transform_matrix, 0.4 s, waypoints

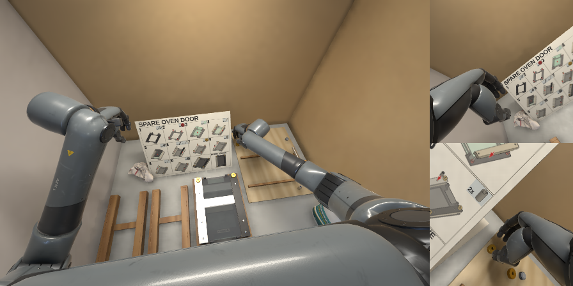R 627 -215 35, 0 0 -100, 97 25 -1, 30, tips 17 24 124, 26 70 125, 6 70 124, -13 40 67. L 499 241 334, 0 0 -100, -100 1 0, 35, tips 17 -21 123, 26 -72 125, 6 -73 125, -13 -40 66. Base. Camera 121 -10 759, 57 -8 -82, -14 -99 0
right matrix: -0.251 0.968 -0.004 0.627 0.968 0.251 -0.005 -0.215 -0.003 -0.005 -1.000 0.035; gripper: 0.030; thumb: 0.017 0.024 0.124; index: 0.026 0.070 0.125; middle: 0.006 0.070 0.124; ring: -0.013 0.040 0.067
left matrix: -0.005 -1.000 0.003 0.499 -1.000 0.005 0.001 0.241 -0.001 -0.003 -1.000 0.334; gripper: 0.035; thumb: 0.017 -0.021 0.123; index: 0.026 -0.072 0.125; middle: 0.006 -0.073 0.125; ring: -0.013 -0.040 0.066
base: 0.000 0.000 0.000

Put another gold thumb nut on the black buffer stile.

right matrix: -0.251 0.968 -0.002 0.627 0.968 0.251 -0.006 -0.215 -0.005 -0.004 -1.000 -0.002; thumb: 0.017 0.023 0.124; index: 0.025 0.070 0.125; ring: -0.013 0.040 0.066
left matrix: -0.005 -1.000 0.003 0.499 -1.000 0.005 0.000 0.241 -0.001 -0.003 -1.000 0.334; index: 0.026 -0.073 0.124; middle: 0.006 -0.073 0.124
